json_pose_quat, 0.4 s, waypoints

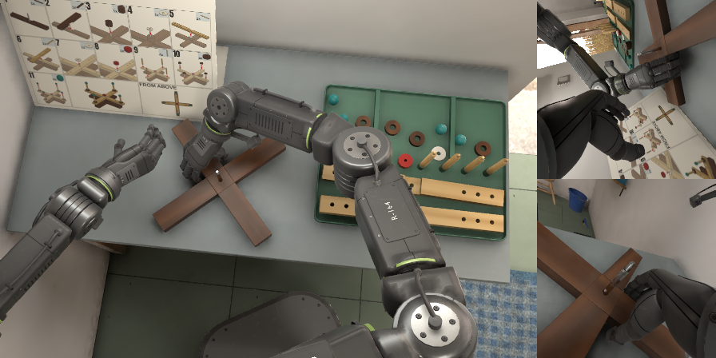R 520 -41 19, -9 -3 -100, -26 97 -1, 59, tips 13 2 104, 17 74 105, 3 74 106, -11 73 102, -23 75 92. L 578 64 175, 83 -21 -51, 26 97 2, 49, tips 13 -8 104, 18 -70 106, 3 -70 105, -10 -71 102, -23 -73 91. Base. Camera 186 -37 1130, 23 -10 -97, -40 -92 0
{"right": {"position": [0.520, -0.041, 0.019], "rotation": [0.046, 0.131, -0.990, 0.009], "gripper": 0.059, "thumb": [0.013, 0.002, 0.104], "index": [0.017, 0.074, 0.105], "middle": [0.003, 0.074, 0.106], "ring": [-0.011, 0.073, 0.102], "little": [-0.023, 0.075, 0.092]}, "left": {"position": [0.578, 0.064, 0.175], "rotation": [0.492, 0.117, 0.861, -0.056], "gripper": 0.049, "thumb": [0.013, -0.008, 0.104], "index": [0.018, -0.070, 0.106], "middle": [0.003, -0.070, 0.105], "ring": [-0.010, -0.071, 0.102], "little": [-0.023, -0.073, 0.091]}, "base": [0.000, 0.000, 0.000]}

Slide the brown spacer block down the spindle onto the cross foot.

{"right": {"position": [0.521, -0.041, 0.027], "gripper": 0.063, "thumb": [0.013, 0.001, 0.104], "index": [0.017, 0.077, 0.105], "middle": [0.003, 0.077, 0.105], "ring": [-0.011, 0.077, 0.102], "little": [-0.023, 0.079, 0.090]}, "left": {"position": [0.578, 0.064, 0.174], "index": [0.018, -0.071, 0.106]}}
